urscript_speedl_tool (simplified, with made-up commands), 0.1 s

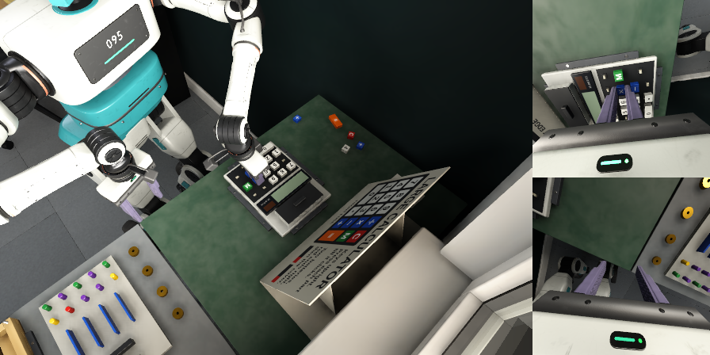R -339 817 423, 0 100 0, -52 0 -85, 70. L -57 862 530, 15 98 13, -66 0 75, 18. Base. Camera 905, -3 85 52, 100 3 0

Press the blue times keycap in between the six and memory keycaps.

right: speedl(in_tool([0.000, 0.000, 0.000, 0.00, 0.00, 0.00]), a=5)
right: rq_move(116)
left: speedl(in_tool([0.006, -0.001, 0.041, 0.00, 0.00, 0.00]), a=5)
left: rq_move(255)
set_base([0.000, 0.000, 0.00])
